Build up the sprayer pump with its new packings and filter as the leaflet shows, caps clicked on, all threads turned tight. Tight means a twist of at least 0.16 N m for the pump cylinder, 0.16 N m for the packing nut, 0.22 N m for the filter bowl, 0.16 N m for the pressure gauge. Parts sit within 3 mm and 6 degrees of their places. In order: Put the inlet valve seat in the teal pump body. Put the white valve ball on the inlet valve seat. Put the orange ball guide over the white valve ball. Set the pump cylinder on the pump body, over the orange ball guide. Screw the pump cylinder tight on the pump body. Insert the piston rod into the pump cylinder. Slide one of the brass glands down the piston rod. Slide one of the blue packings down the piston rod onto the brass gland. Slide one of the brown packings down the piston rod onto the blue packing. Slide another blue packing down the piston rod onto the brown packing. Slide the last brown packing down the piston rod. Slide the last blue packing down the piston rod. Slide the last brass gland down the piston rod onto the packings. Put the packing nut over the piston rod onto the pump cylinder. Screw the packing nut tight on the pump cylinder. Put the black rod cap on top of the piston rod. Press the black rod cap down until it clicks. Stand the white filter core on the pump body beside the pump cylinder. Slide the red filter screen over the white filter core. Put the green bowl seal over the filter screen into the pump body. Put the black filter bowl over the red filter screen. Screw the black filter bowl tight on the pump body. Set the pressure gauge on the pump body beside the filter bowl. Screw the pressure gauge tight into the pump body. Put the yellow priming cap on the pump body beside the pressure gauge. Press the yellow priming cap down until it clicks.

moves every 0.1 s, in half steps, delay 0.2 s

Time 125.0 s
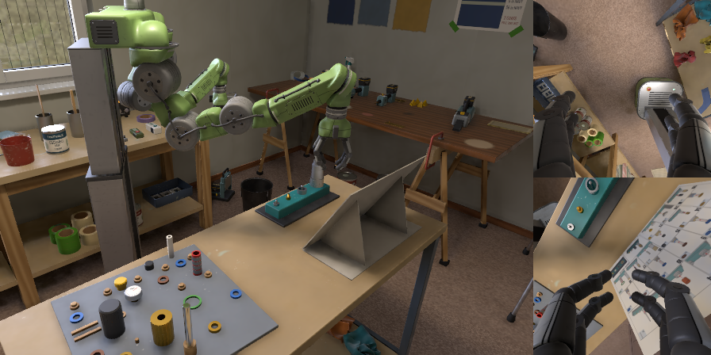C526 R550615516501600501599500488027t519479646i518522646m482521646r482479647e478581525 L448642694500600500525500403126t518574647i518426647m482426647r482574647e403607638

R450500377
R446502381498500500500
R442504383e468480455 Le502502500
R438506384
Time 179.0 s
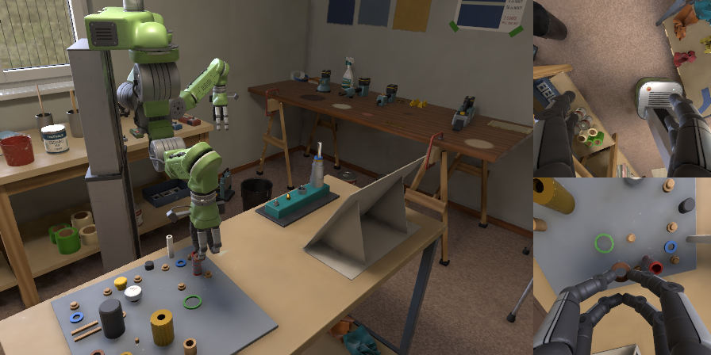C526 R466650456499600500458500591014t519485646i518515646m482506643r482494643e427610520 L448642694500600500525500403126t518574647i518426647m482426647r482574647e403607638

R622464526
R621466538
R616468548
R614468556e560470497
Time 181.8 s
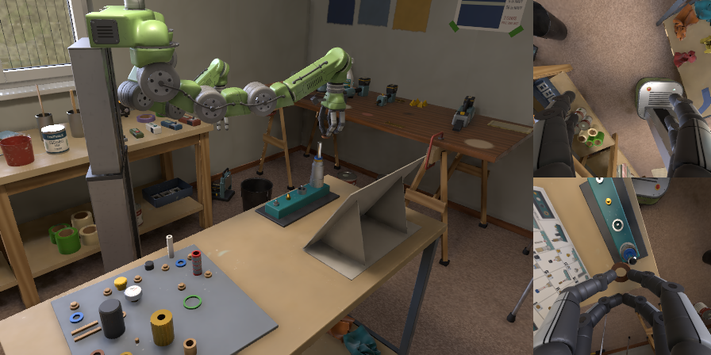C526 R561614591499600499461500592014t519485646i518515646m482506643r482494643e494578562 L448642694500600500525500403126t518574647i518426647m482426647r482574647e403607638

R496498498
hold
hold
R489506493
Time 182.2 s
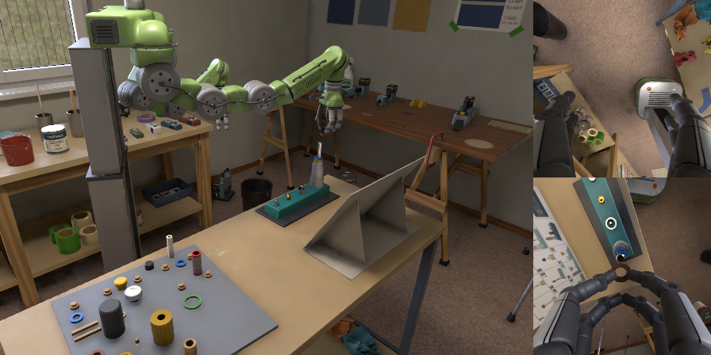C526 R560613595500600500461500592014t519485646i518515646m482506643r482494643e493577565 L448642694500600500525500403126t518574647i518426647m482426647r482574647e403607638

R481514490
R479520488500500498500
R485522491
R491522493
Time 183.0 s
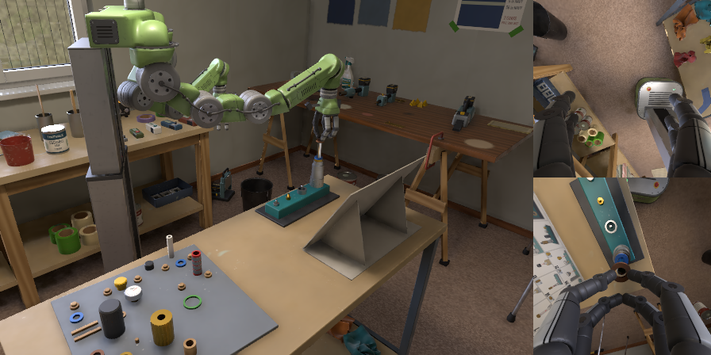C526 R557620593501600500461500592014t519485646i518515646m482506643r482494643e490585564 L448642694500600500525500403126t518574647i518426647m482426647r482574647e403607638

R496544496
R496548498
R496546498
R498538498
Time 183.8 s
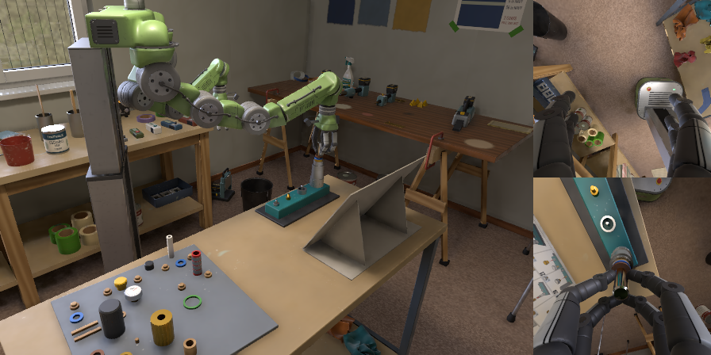C526 R557635593500600500461500592014t519485646i518515646m482506643r482494643e489594563 L448642694500600500525500403126t518574647i518426647m482426647r482574647e403607638

Rt500512495i500482492
Rt500507497i500488495m500498499r500502499
Rt500498499i500500499m500509502r500491502
Rt500492501i500508501m500517504r500483504
Rt500490501i500509501m500517504r500484504
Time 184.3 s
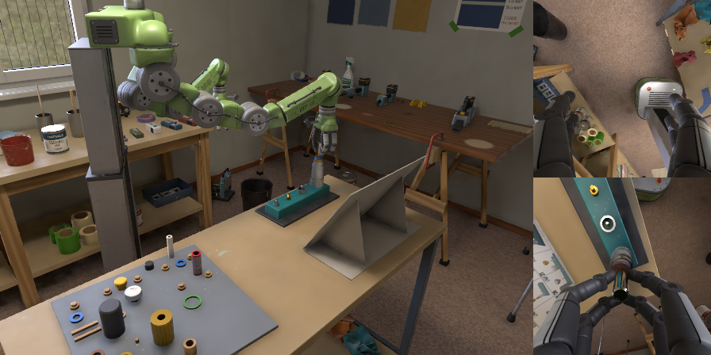C526 R557635593500600500461500592014t518485646i518515646m482506643r482494643e489595563 L448642694500600500525500403126t518574647i518426647m482426647r482574647e403607638

Ri500509501r500489502
Rt500497500i500504500
hold
hold
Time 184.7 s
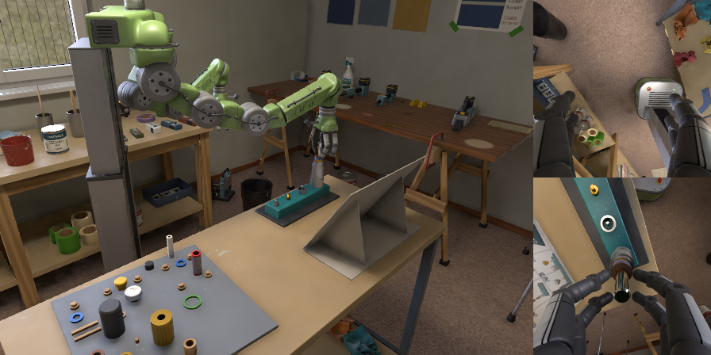C526 R557636593500600500461500592032t518476647i518524647m482523647r482477647e489595563 L448642694500600500525500403126t518574647i518426647m482426647r482574647e403607638

hold
hold
hold
R496498498
R496496496
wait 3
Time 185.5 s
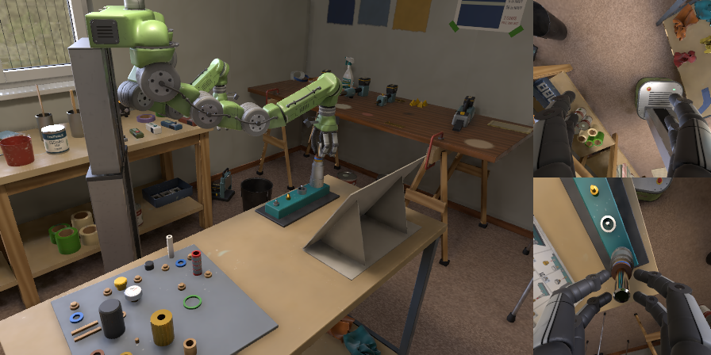C526 R557635593500600500461500592033t518476646i518524646m482524647r482476646e488595563 L448642694500600500525500403126t518574647i518426647m482426647r482574647e403607638

R496478498t500498500i500502500m500502500r500498500
R496452496
R499424488r500498500
R501408470
R501410436
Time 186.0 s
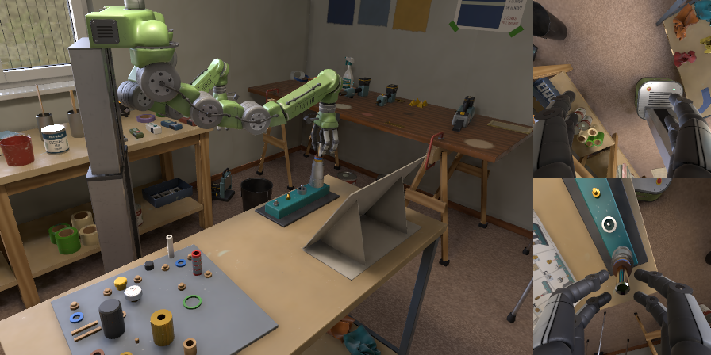C526 R557632593501600500461500592034t518475647i518525646m482525647r482476646e489593563 L448642694500600500525500403126t518574647i518426647m482426647r482574647e403607638

R500426404
R498448383
R497462375
R493476371
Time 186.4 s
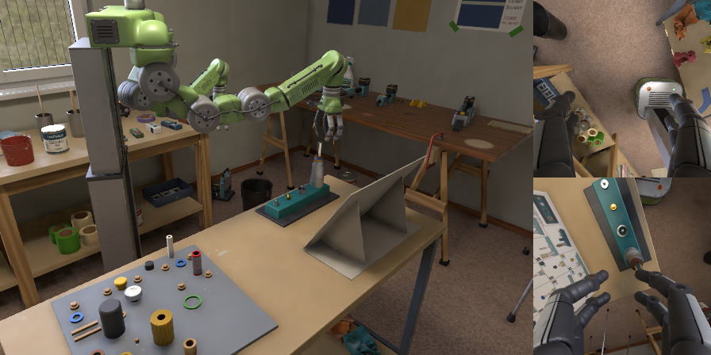C526 R557615584501600500461500592036t518474647i518526646m482526647r482474647e489580557 L448642695500600500525500403126t518574647i518426647m482426647r482574647e403607638

R489486371
R483494372
R479498374
R475502373498502502500
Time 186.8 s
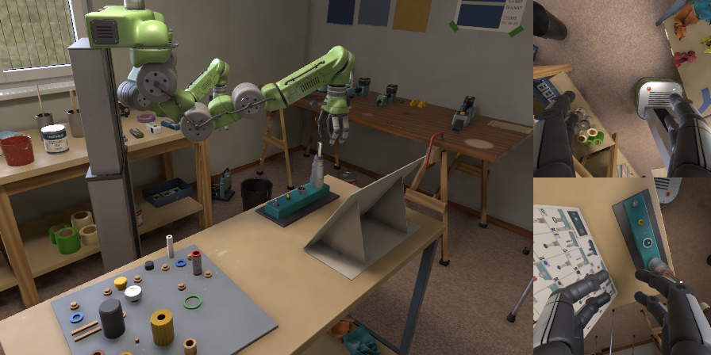C526 R556608554501600501461500592036t518474647i518526646m482526647r482474647e485574543 L448642694500600500525500403126t518574647i518426647m482426647r482574647e403607638

R471506375
R464510377
R460512378e464494449 Le502502502
R456514380500502500500e466502451
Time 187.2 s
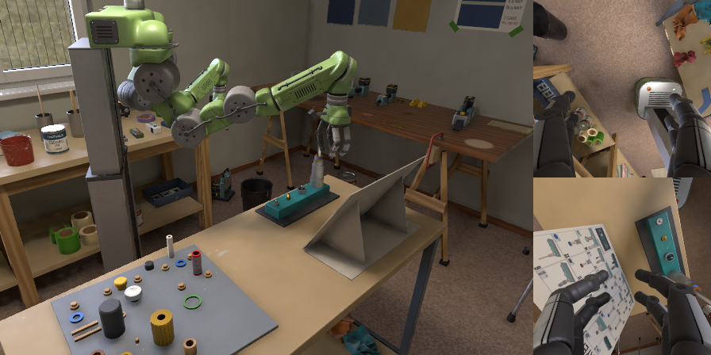C526 R552609531500600500461500592036t518474647i518526646m482526647r482474647e480574530 L448642694500600500525500403126t518574647i518426647m482426647r482574647e403607638

R452516381
R448520385
R445518387
R439522390e469522459
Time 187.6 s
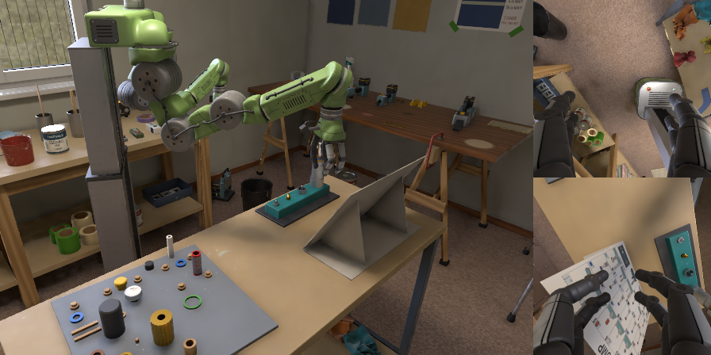C526 R543613502500600501462499593036t518474647i518526646m482526647r482474647e472576519 L448642694500600500525500403126t518574647i518426647m482426647r482574647e403607638

R435524392e469524459
R433524396
R428524398
R424530401
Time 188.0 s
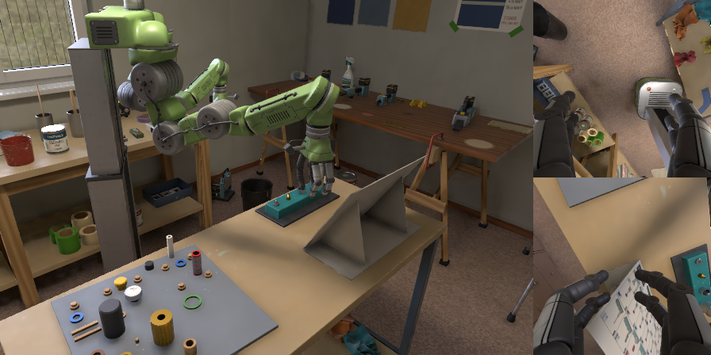C526 R531617479500600501462499593036t518474647i518526646m482526647r482474647e465580510 L448642694500600500525500403126t518574647i518426647m482426647r482574647e403607638

R422532405498502500500
R419534409
R417536413
R420538421
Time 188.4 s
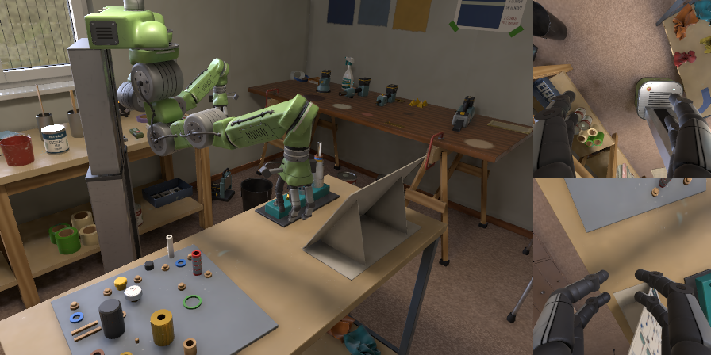C526 R516623457501600501463500593036t518474647i518526646m482526647r482474647e458584503 L448642694500600500525500403126t518574647i518426647m482426647r482574647e403607638

R429538434
R446532453e479512486
R464524473
R483512489
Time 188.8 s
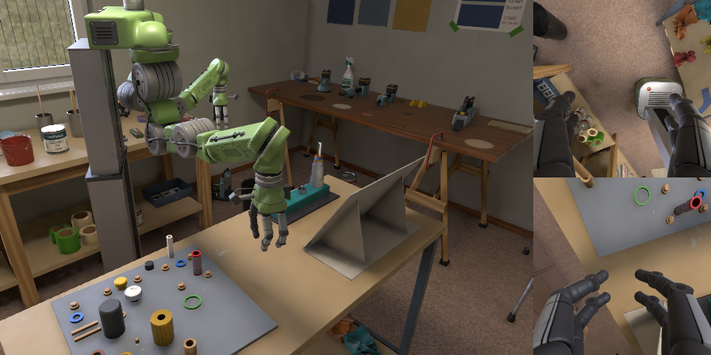C526 R502631442501600501463500593036t518474647i518526646m482526647r482474647e451589497 L448642694500600500525500403126t518574647i518426647m482426647r482574647e403607638

hold
R498498502
hold
hold
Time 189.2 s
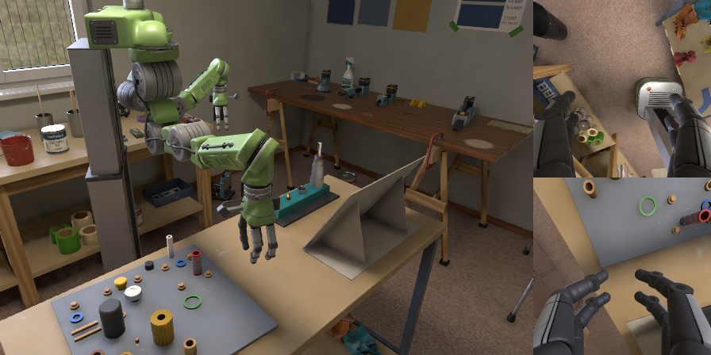C526 R496635436501600500463500593036t518474647i518526646m482526647r482474647e449590495 L448642694500600500525500403126t518574647i518426647m482426647r482574647e404607638

hold
R498498504
hold
R498498504
hold
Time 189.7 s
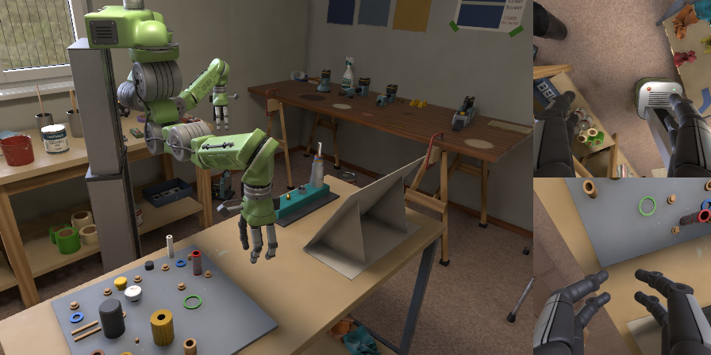C526 R496635437501600500463500593036t518474647i518526646m482526647r482474647e449590496 L448642694500600500525500403126t518574647i518426647m482426647r482574647e404607638

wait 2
B501501496
B503504485
B506508468
B510512452
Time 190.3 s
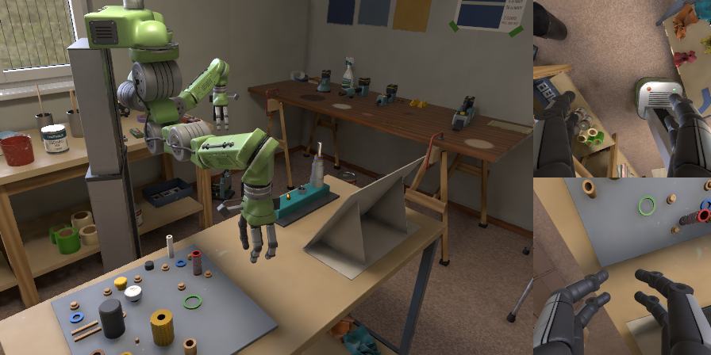C526 R495635437501600500463500593036t518474647i518526646m482526647r482474647e449590496 L448642694500600500524500403126t518574647i518426647m482426647r482574647e404607638

B513516440
B514518433
B514518430
B514517431
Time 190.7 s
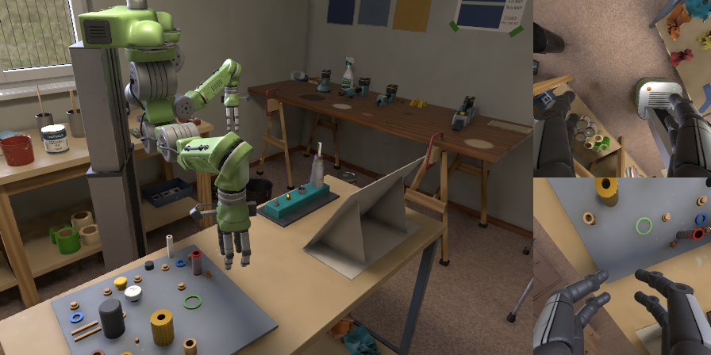C526 R479635429501600500475500597036t518474647i518526646m482526647r482474647e441590494 L465642691500600500512500401126t518574647i518426647m482426647r482574647e414607641

B513516437
B511514447
B508510461
B505506478
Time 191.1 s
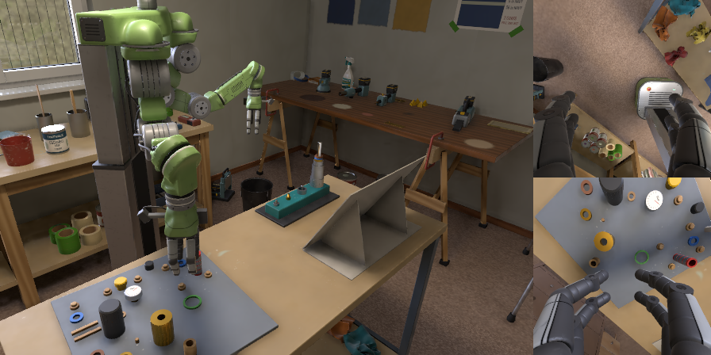C526 R453635423501600500495500600036t518474647i518526646m482526647r482474647e428590494 L491642682500600500492500400126t518574647i518426647m482426647r482574647e431607643

hold
hold
hold
hold
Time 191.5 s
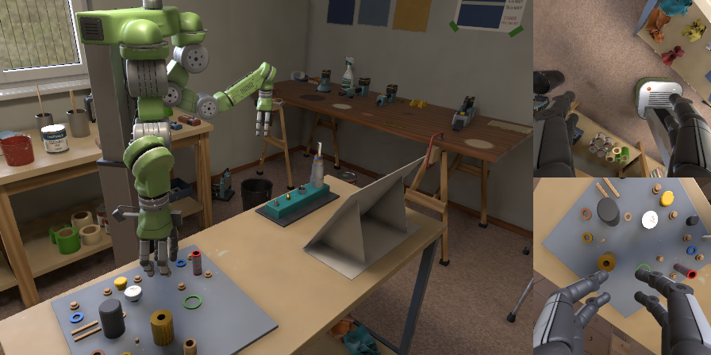C526 R443635422501600500503500600036t518474647i518526646m482526647r482474647e423590495 L501642677500600500484500401126t518574647i518426647m482426647r482574647e437607643

R500498502
hold
hold
hold
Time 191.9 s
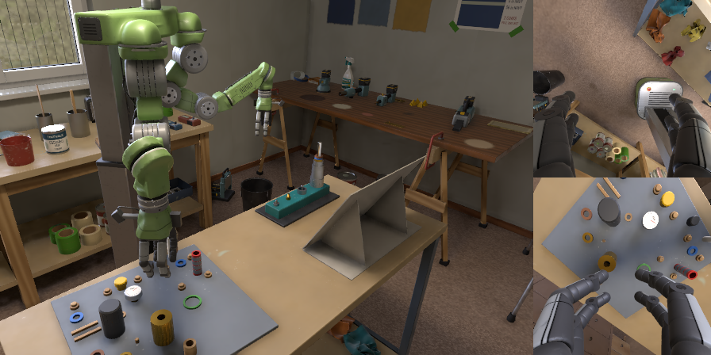C526 R443635422501600500503500600036t518474647i518526646m482526647r482474647e423590495 L500642677500600500484500401126t518574647i518426647m482426647r482574647e437607643

hold
R482492504500494500500
R461488507500486500500
R435498511500472500500e475504514
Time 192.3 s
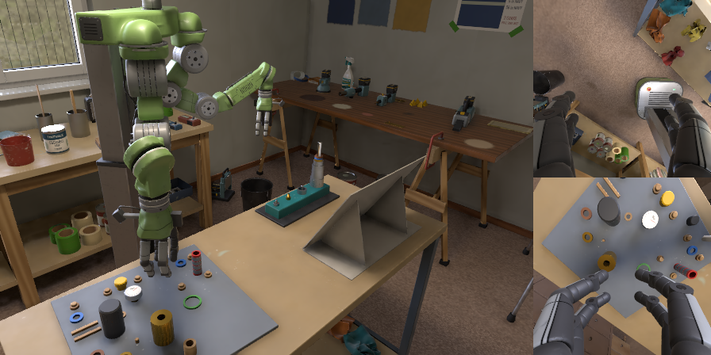C526 R443635422501600500503500600036t518474647i518526646m482526647r482474647e423590495 L500642677500600500484500401126t518574647i518426647m482426647r482574647e437607643

R412516515500460500500e466520517
R396530515500454500500
R390538515500454500500
R390546515500454502500
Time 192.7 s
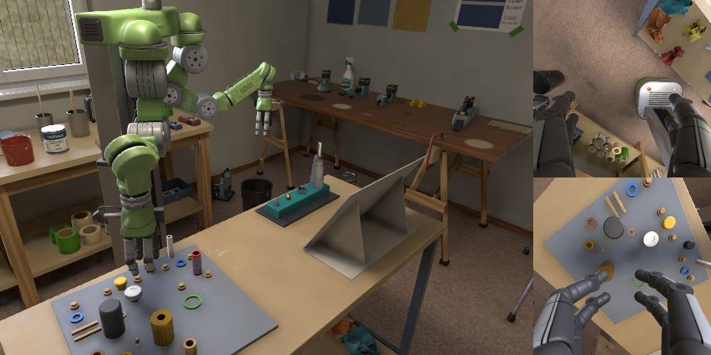C526 R431636424501600500484500599036t518474647i518526646m482526647r482474647e418591498 L500642677500600500484500401126t518574647i518426647m482426647r482574647e437607643

R392552515500454502500
R398560515500454502500
R404566514500456500500
R419570513500462500500
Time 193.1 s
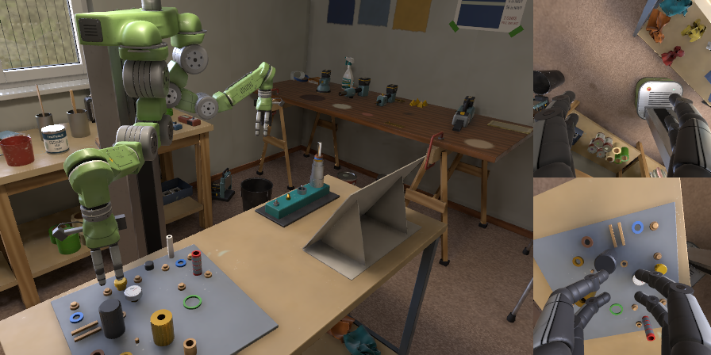C526 R411644426501600500456500590036t518474647i518526646m482526647r482474647e410595502 L500642677500600500484500401126t518574647i518426647m482426647r482574647e437607643

R435570511500470502500
R461560507498482502500
R482542504
R494522503
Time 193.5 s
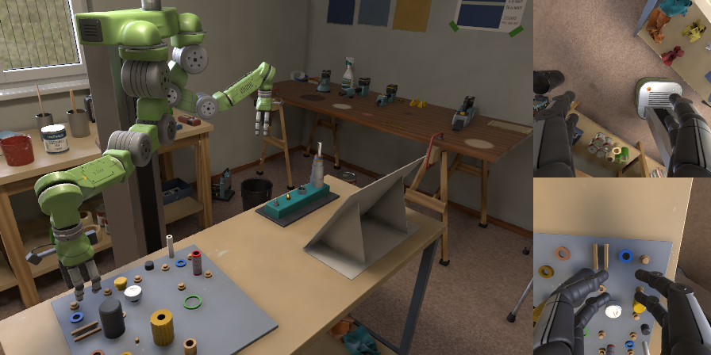C526 R391660429501600501430500571036t518474647i518526646m482526647r482474647e405600504 L500642677500600500484500401126t518574647i518426647m482426647r482574647e437607643

hold
hold
hold
R500514500
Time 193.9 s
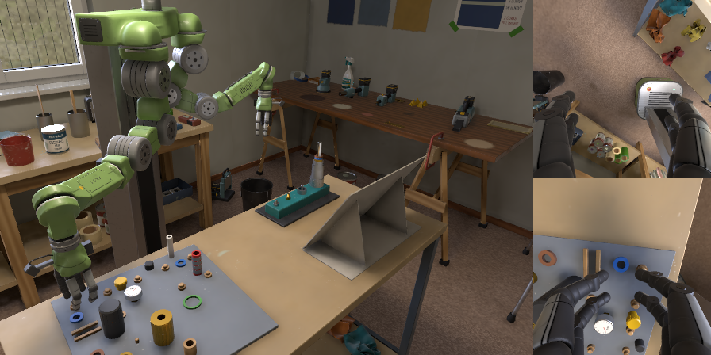C526 R388666429500600500428500569036t518474647i518526646m482526647r482474647e404603504 L500642677500600500484500401126t518574647i518426647m482426647r482574647e437607643

R502530500
R502540500
R500540500
R500534502
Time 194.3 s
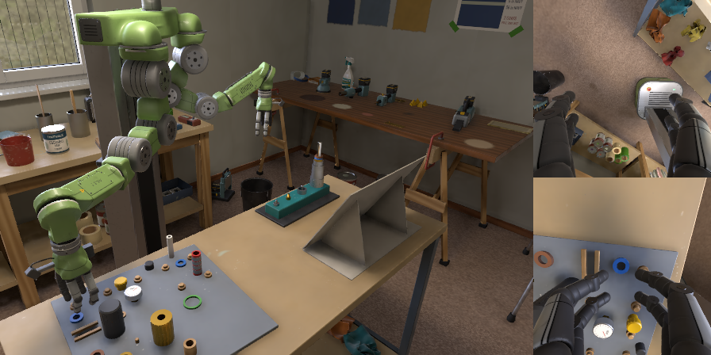C526 R389669429500600500428500569036t518474647i518526646m482526647r482474647e404605504 L500642677500600500484500401126t518574647i518426647m482426647r482574647e437607643

R500526502
R500514502
hold
hold
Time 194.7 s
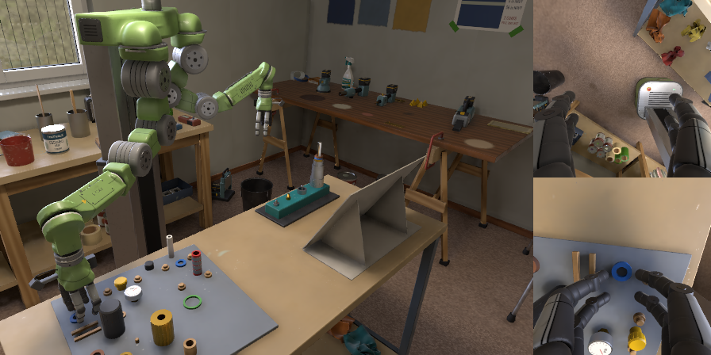C526 R389677429500600500428500569036t518474647i518526646m482526647r482474647e404608504 L500642677500600500484500401126t518574647i518426647m482426647r482574647e437607643

Rt500503500i500498500m500496499r500503500
Rt500508500i500492500m500491499r500508500
Rt500512500i500488500m500487500r500512500
Rt500511500i500488500r500511500
Rt500502499i500496499m500496499r500504499
